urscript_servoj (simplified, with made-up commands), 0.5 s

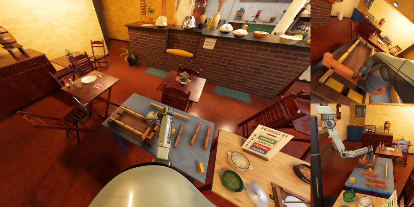R joints 18 19 91 37 -95 -61, 612 -38 103, -1 5 -100, 61 79 3, 8, tips 19 42 149, 31 69 150, 8 70 149, -14 51 67. Torso joints 745. Base. Head -7 46. Camera 110 -10 887, 69 -8 -72, -12 -99 0
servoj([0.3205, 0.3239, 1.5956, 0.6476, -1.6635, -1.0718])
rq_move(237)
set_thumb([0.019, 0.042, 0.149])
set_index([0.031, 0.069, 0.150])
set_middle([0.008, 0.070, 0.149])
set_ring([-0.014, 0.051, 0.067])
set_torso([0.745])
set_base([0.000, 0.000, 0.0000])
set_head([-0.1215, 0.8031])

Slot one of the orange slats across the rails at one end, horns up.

servoj([0.3205, 0.3132, 1.5564, 0.6452, -1.6230, -1.1026])
rq_move(255)
set_thumb([0.022, 0.067, 0.140])
set_index([0.029, 0.057, 0.146])
set_middle([0.007, 0.061, 0.145])
